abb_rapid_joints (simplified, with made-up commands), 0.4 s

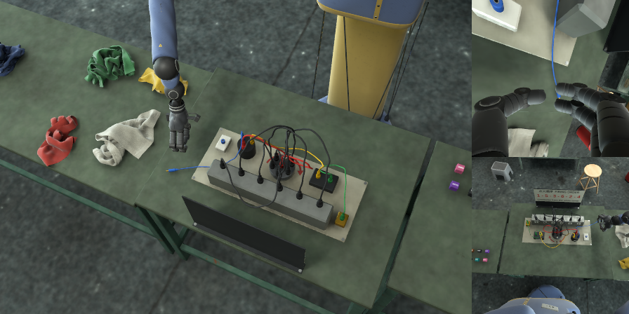R joints 80 67 -107 96 -41 -10 102, 792 -510 960, 37 13 -92, 90 20 39, 14, tips 0 -19 159, 15 18 160, -15 18 160. Torso joints 934. Base. Camera 1499 220 2623, -39 -27 -88, -41 91 -9
MoveAbsJ [79.5,66.6,-106.7,96.3,-40.9,-10.4,102.1], v10, fine, tool0;
g_MoveTo 14.3;
Set_thumb [0.0,-19.0,158.6];
Set_index [15.2,17.5,160.0];
Set_middle [-15.2,18.0,159.8];
Set_torso [933.9];
Set_base [0.0,0.0,0.0];

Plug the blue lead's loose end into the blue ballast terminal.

MoveAbsJ [73.8,52.3,-95.9,77.5,-62.8,-13.1,86.8], v200, fine, tool0;
g_MoveTo 14.2;
Set_index [15.2,18.0,159.7];
Set_middle [-15.2,17.9,159.9];
